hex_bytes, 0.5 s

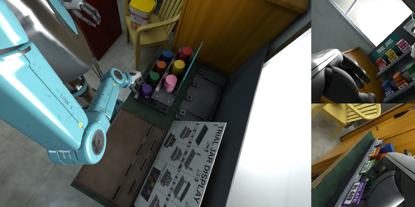R -36 662 344, 30 94 -16, 45 0 89, 32, tips 15 14 125, 15 79 126, 6 44 67. L -250 499 592, 65 75 -15, -73 67 17, 22, tips 15 -28 125, 21 -65 125, 4 -65 126. Base. Camera 1578, 7 93 36, 100 -7 0

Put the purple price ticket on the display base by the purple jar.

8028008088008008009C780479E8037FC869803800800800800800800800800800C61800800800800800800800800800800800800
